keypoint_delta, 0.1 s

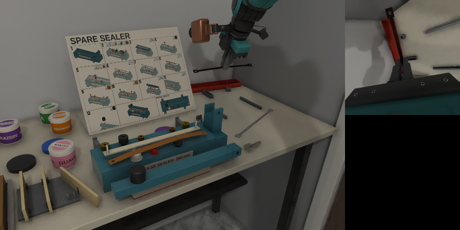R 182 261 909, -16 90 41, 32 44 -84, 7. Camera 379, 0 45 89, 100 0 0

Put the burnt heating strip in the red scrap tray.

R484536534497494507493491519
